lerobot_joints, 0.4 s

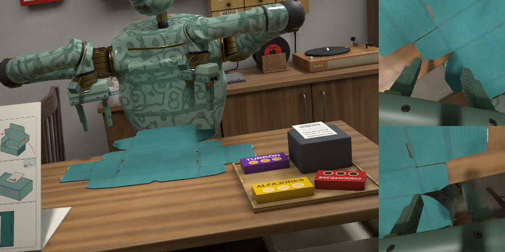R joints 113 54 -85 117 -116 116 26, 465 -216 944, -1 7 -100, 1 -100 -7, 60. L joints 126 31 -97 111 -102 101 2, 461 88 962, -1 -7 -100, -71 -70 6, 60. Torso joints 197. Base. Camera 1850 63 1300, -96 -1 -28, 3 99 -13
{"right_j1.pos": 113.5, "right_j2.pos": 53.8, "right_j3.pos": -84.8, "right_j4.pos": 117.5, "right_j5.pos": -116.5, "right_j6.pos": 116.0, "right_j7.pos": 25.7, "right_grip.pos": 54, "left_j1.pos": 126.2, "left_j2.pos": 31.2, "left_j3.pos": -96.6, "left_j4.pos": 111.0, "left_j5.pos": -101.7, "left_j6.pos": 101.5, "left_j7.pos": 1.6, "left_grip.pos": 55, "t1.pos": 196.7, "forward.pos": 0.0, "left.pos": 0.0, "turn_left.pos": 0.0}

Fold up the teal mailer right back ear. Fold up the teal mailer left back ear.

{"right_j1.pos": 107.6, "right_j2.pos": 53.5, "right_j3.pos": -85.1, "right_j4.pos": 119.2, "right_j5.pos": -119.0, "right_j6.pos": 110.9, "right_j7.pos": 32.5, "right_grip.pos": 54, "left_j1.pos": 121.4, "left_j2.pos": 36.3, "left_j3.pos": -96.5, "left_j4.pos": 111.7, "left_j5.pos": -106.1, "left_j6.pos": 100.8, "left_j7.pos": 36.6, "left_grip.pos": 55, "t1.pos": 196.7, "forward.pos": -0.1, "left.pos": 0.1, "turn_left.pos": 0.0}
